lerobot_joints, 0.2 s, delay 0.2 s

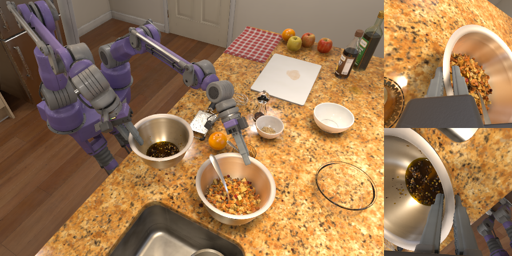R joints 23 2 84 20 71 -147, 462 -299 1093, 30 18 -94, -81 -47 -35, 13. L joints -19 48 83 19 33 22, 771 -143 1022, 66 -43 -61, 3 -80 60, 12. Torso joints 283. Camera 909 -737 1755, -35 61 -71, 87 49 -1
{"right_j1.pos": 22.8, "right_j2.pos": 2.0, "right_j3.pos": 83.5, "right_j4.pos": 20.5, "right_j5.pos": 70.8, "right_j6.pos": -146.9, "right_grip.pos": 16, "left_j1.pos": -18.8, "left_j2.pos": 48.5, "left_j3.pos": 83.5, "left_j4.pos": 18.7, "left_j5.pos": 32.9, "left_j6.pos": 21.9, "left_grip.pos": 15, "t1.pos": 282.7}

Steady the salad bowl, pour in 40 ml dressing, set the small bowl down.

{"right_j1.pos": 19.0, "right_j2.pos": 14.5, "right_j3.pos": 72.4, "right_j4.pos": 15.2, "right_j5.pos": 64.0, "right_j6.pos": -144.1, "right_grip.pos": 1, "left_j1.pos": -18.6, "left_j2.pos": 48.1, "left_j3.pos": 84.0, "left_j4.pos": 20.3, "left_j5.pos": 32.7, "left_j6.pos": 21.2, "left_grip.pos": 1, "t1.pos": 282.8}
